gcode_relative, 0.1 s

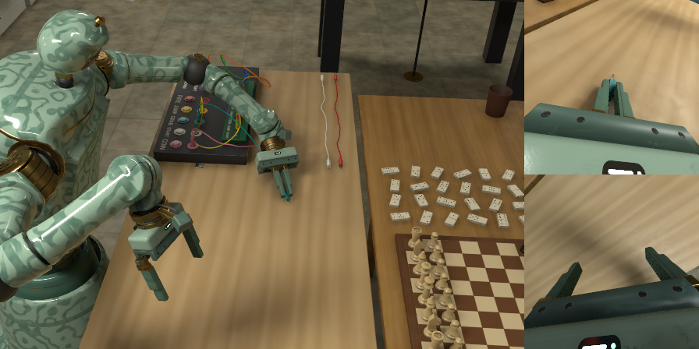R 489 -444 993, 32 -13 -94, -38 -92 -1, 110. L 670 80 775, 31 -81 -50, -94 -35 0, 10. Base. Camera 693 -1248 1840, -5 80 -60, 100 7 1

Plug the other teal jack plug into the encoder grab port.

T2 G91 G1 X0.0 Y0.0 Z0.0 A0.0 B0.0 C0.0 S0.0
